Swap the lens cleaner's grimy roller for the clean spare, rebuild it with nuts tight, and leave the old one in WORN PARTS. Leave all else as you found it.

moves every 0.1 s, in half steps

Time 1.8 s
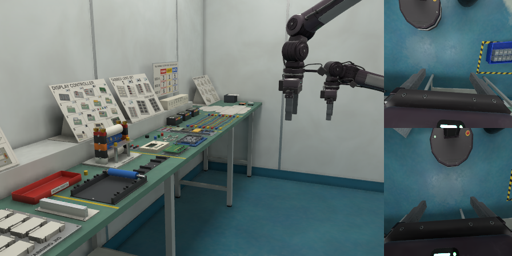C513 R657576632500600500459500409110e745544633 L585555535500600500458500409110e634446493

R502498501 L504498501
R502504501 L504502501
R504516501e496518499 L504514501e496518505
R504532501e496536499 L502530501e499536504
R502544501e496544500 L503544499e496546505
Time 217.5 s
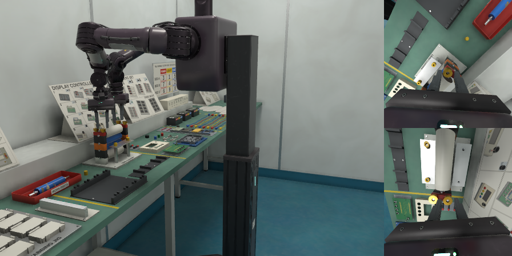C513 R407584670500600500402500521030e469479693 L399585625500600500403500477030e414488557

R503500499499392502500 L503498499500392500500e499504502
R503500499500398500500e492486482 L503500497500398500500
R503508499502428501500 L503510499500428500500
R503518499500460500482 L503520499501460498482
R501514498500482500500 L502514501500482500500
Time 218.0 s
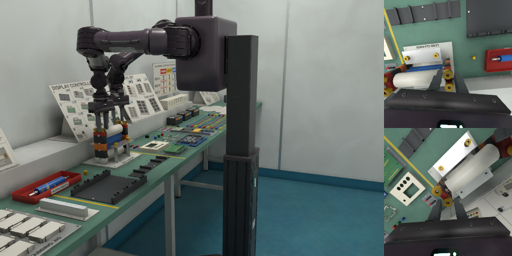C513 R407587670500600500416500446030e468476690 L399587625500600500447500415030e414492557

hold
R503498499
hold
hold
hold
hold
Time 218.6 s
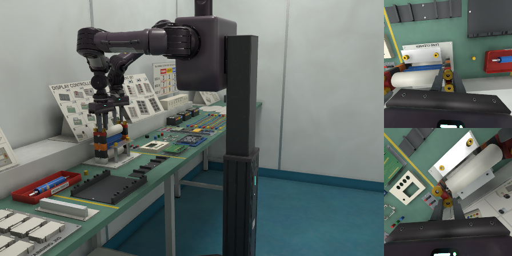C513 R407588670500600500416501445022e468476690 L399588625500600500447500415022e414492557

R503498499499546502500 L503498499502546501500e502486507
R503498499499590502500 L503498499500590500500
R501498498499606502500 L503498499500604500500
R501498498499606502500 L503498499500606500500e504476517
R501498498499606502500 L503498497500608500500
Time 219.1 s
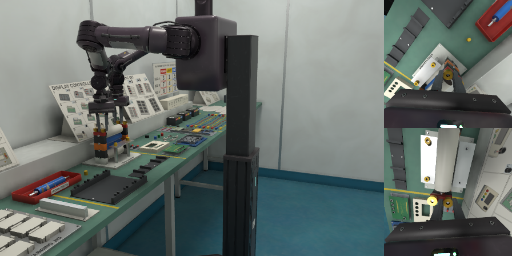C513 R407588670500600500401500516022e469482694 L399588625500600500404500472022e415487559

R501498498499606502500 L501498496500606500500e506472517
R501498498499606502500 L501498496500606500500
R501498498499606502500 L501498496500606500500
R501498498500606500500 L501498496500606500500
R501498498500606500500 L501498496500606500500
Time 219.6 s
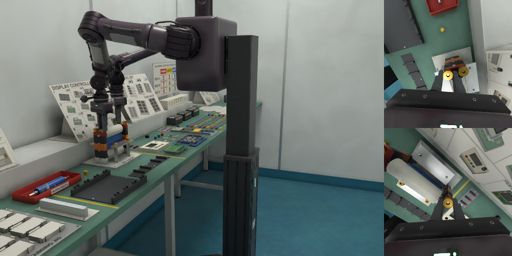C513 R408588670500600500471500596022e470490697 L399588625500600500433500574022e416479562

R501498498500606500500e498514499 L501498498500606500500e502496507
R500498500500604500500e497504497 L501498498500602500500e499508504
R500498500500588500500 L501498498500588500500e499510504
R500498500502572501500e493500495 L501498498500572500500
R500498500502566501500 L501498498500566500500e501498503
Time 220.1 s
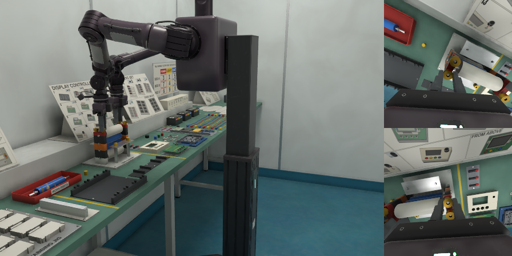C513 R407588670500600500551500586022e471492697 L399588625500600500509500600022e416478563

R500498500500562500500 L501498498500562500500e499504502
R501498498499540502500 L501498498500540500500
R503498499
hold
R503498497500504500500
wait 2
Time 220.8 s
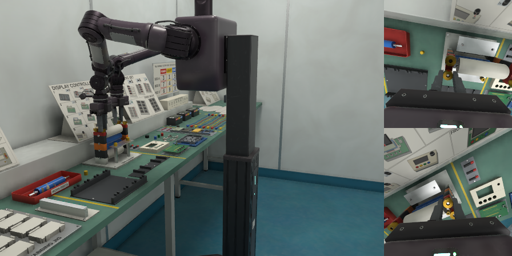C513 R407588670500600500569500573023e471493698 L399588625501600500531500595023e416478563

hold
hold
R503498499500502500510 L503498497502502501510
R503498499500502500507 L503498497502502501507
hold
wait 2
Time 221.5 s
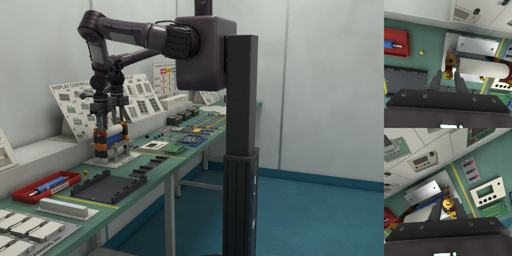C513 R407588670500600500570500572030e471493698 L399588625500600500532500595033e416478562

hold
R503486499e495488492 L503486499e500504504
R503466499e496468492 L503464499e503486499
R508444496e501452496 L508442495500500500504e505466491
R522430493500500500503e509442504 L518426485
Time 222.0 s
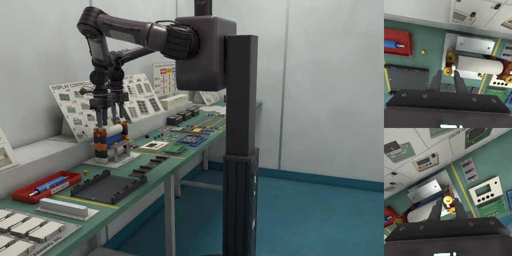C513 R407581670500600500570500572030e472486698 L400581624500600500532500595030e417474560

R542436490500500500509e523448517 L538434472500500500513
R567456487e533456525 L560458454
R587476484500500500518e539470532 L576476445500500500525
R597486481e544486538 L583484439
R601490480501500498509e545494538 L576488445498500499506
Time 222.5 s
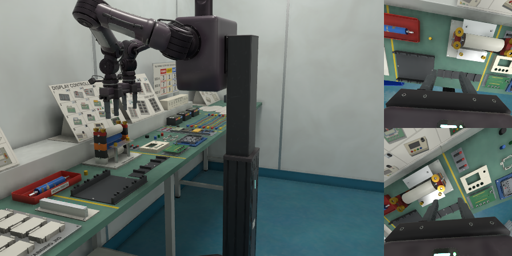C513 R426570666499600500570501572048e483475707 L416570612500600501532499595055e418466545

R604490479e545494534 L559492458
R590492482500500500504e538488523 L536494473
R567494487e527490514 L515498489500500500500
R540496491 L503500497
R517498496
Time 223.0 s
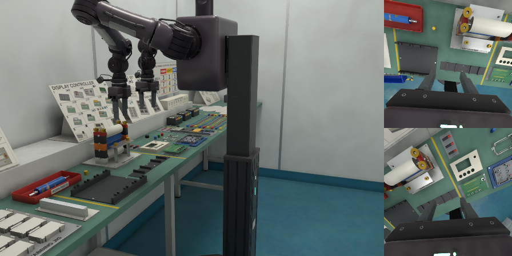C513 R446569662499600500570500572060e493473713 L425568606500600500532500595060e419465540

hold
hold
hold
hold
hold
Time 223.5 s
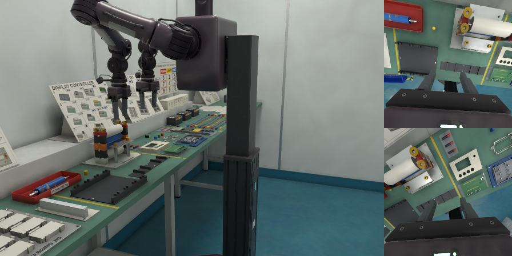C513 R447568662499600500570500572060e493473714 L424569606500600500532500595060e419465540

hold
hold
hold
hold
hold
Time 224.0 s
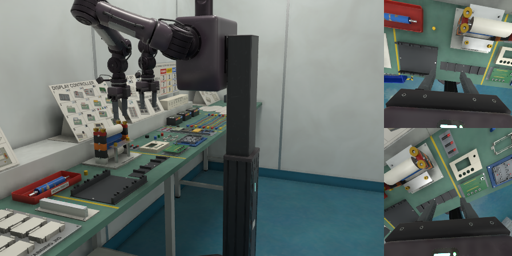C513 R447569662500600500570500572060e493473713 L424569606500600500532500595060e419465540

hold
hold
hold
hold
hold
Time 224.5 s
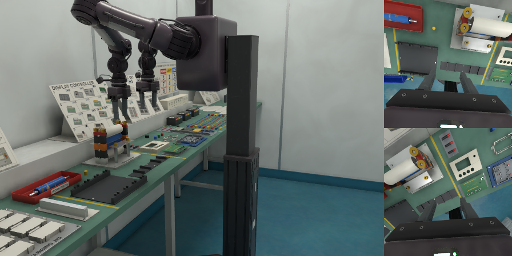C513 R447569662500600500570500572060e493473713 L424569606500600500532500595060e419465540

done
